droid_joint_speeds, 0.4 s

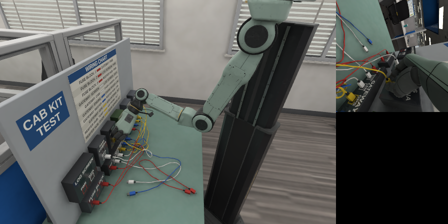R joints 66 12 91 47 -86 -118, 436 -425 179, 40 -42 -82, 73 69 1, 1, tips 22 43 148, 23 71 151, 8 55 75, -14 52 67. Torso joints 832. Base. Camera 741 292 816, -58 -62 -53, -75 66 4

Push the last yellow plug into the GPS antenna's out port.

[0.00, 0.00, 0.00, 0.00, 0.00, 0.00, 1.00, 0.000, -0.014, 0.007, -0.002, 0.014, 0.007, 0.000, 0.000, 0.000, 0.002, 0.000, -0.001, 0.000, 0.000, 0.000, 0.000]
